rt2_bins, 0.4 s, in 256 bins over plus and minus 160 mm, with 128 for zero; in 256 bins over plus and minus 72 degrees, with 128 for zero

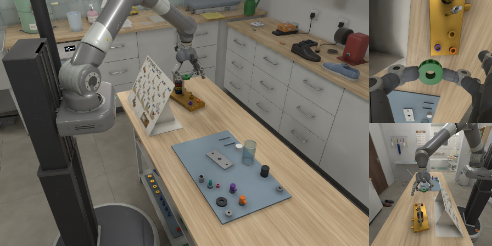R 529 421 205, 0 0 -100, 92 38 -1, 35, tips 0 -30 157, 30 95 176, 0 28 159, -30 95 176. Base. Camera 268 -1061 936, 14 81 -57, 99 -17 0

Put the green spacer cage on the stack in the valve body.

0 116 215 119 129 127 134 221 128 128 128 128 128 128 128 128 128 128 128 128 128 128 128
